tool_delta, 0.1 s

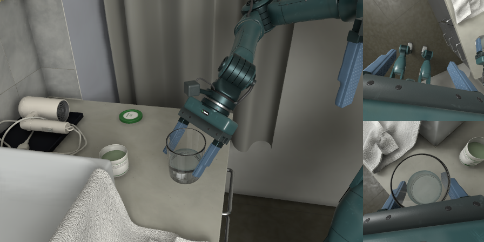R -1 407 499, -53 75 -40, -70 -12 71, 76. L 217 163 261, 0 100 0, -56 0 83, 110. Camera 484, -1 53 85, 100 1 0

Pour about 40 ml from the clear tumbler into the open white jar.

R501538499485492502488 L500500500
